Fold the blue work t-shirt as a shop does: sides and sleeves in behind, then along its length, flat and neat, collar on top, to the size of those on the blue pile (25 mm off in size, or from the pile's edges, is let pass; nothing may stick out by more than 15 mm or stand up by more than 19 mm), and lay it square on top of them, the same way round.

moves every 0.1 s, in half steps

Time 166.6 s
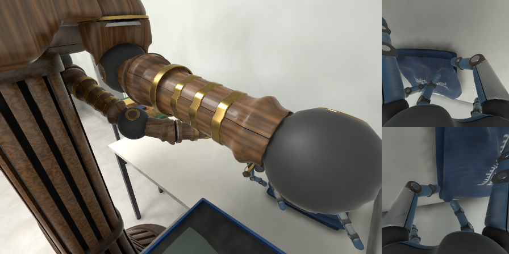C528 R606653367534594502594466504044t500468679i645500659m500532679r354500657e528534293 L573653401537593496408537509045t500532679i646500658m500468679r354500657e443569395

R510522502 L512524497
R509524501 L511524495
R508522499 L510520498
R506516500 L508516499
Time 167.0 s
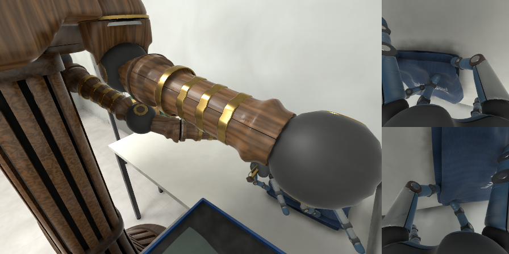C528 R609659367534594501594466504044t500468678i645500659m500532679r354500657e530538295 L576659401537593497408537509044t500532679i646500658m500468679r354500657e448568403

R501508502 L504510498
hold
Rt500498501 Lt500504502
Lt500505502
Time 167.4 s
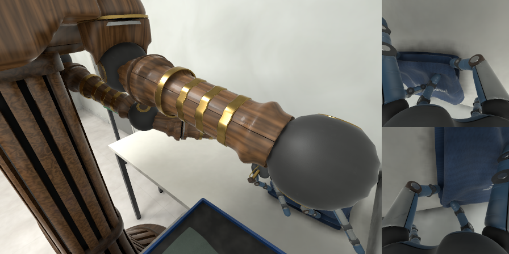C528 R609660367534594502594466504045t500468679i645500659m500532679r354500657e530539296 L577660401537593496408537509041t500529677i646500658m500468679r354500657e450567405

hold
R498498501 Lt500506503
R500498500 Lt500506503
Rm500500501 Lt500506503
Rt500501500 Lt500506503
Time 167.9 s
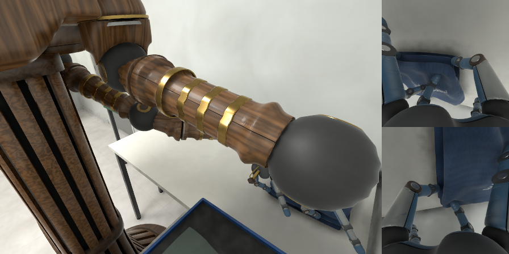C528 R609660367534594502594466504046t500467679i645500659m500533679r354500657e530539296 L577660401537593496408537509047t500535680i646500658m500468679r354500657e450568405

Lt500500499
Lt500499499
L494498500t500498499m500499500
Rt500501499
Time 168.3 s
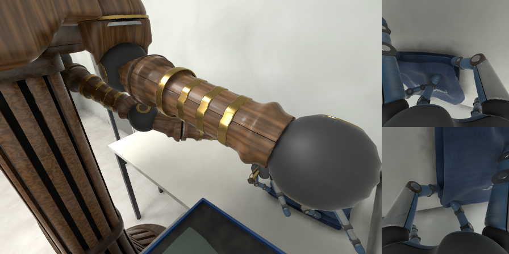C528 R609660367534594502594466504045t500468679i645500659m500532679r354500657e530539296 L577660401537593496408538509046t500534679i646500658m500468679r354500657e449568405

Rm500499499
Lt500499500
hold
Rt500501500i501500499m500498500 Lt500497499m500501500
Rt500504500m500495500 L496496500t500494499m500504500
R497496499 L496494500
Rt500505500m500494500 Lt500499500m500505500
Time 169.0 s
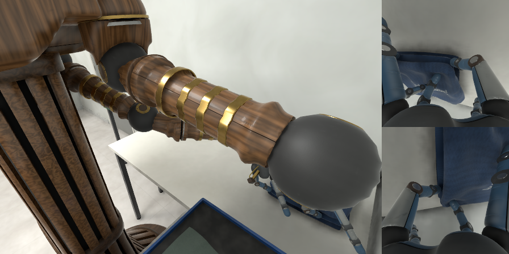C528 R609660367534594502594466504039t500471679i644500660m500529679r354500657e530539296 L577660401537593496408538509041t500530679i646500658m500469679r354500657e449568404

Rt500505500i502500498m500494499 Lt500501500m500506500
R498498501t500504500m500494499 Lm500506500
Rt500505500m500493499 Lm500506500
Rt500505500 Lm500507499
